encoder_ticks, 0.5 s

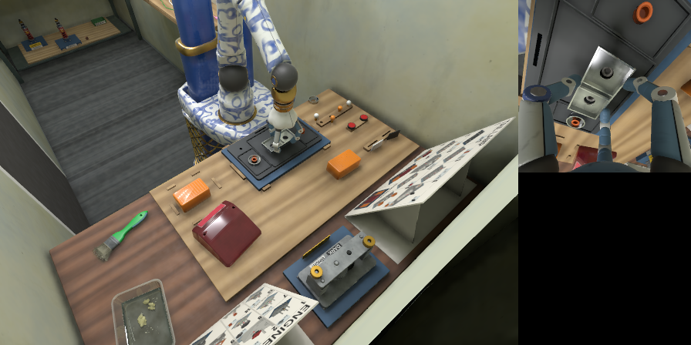R joints 35 -2 29 131 2 51 -6, 357 -24 834, 0 1 -100, 100 -1 0, 65, tips 0 -46 147, 31 20 146, -33 20 146. Torso joints 364. Base. Camera 878 -520 1574, -49 37 -79, 63 78 -2
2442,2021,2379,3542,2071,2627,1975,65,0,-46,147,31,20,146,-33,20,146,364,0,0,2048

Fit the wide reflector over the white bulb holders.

2431,2058,2390,3551,2028,2594,2018,50,0,-36,146,27,11,144,-33,15,146,364,0,0,2048
